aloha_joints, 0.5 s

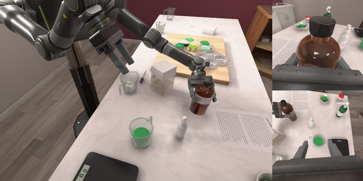R joints 79 -12 59 15 -99 163, 697 107 366, 43 36 -83, 76 -63 12, 56. L joints 45 37 23 -76 52 -91, 760 460 98, 83 -45 -35, -48 -88 -1, 85. Torso joints 870. Camera 1059 -41 613, -67 32 -67, 46 89 -3
[0.790, 0.652, 0.410, -1.321, 0.912, -1.584, 0.77, 1.385, -0.203, 1.035, 0.259, -1.726, 2.839, 0.51, 0.870]

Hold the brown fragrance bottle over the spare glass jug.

[0.693, 0.720, 0.831, -1.461, 0.924, -1.356, 0.68, 1.379, -0.204, 1.053, 0.257, -1.737, 2.840, 0.51, 0.871]
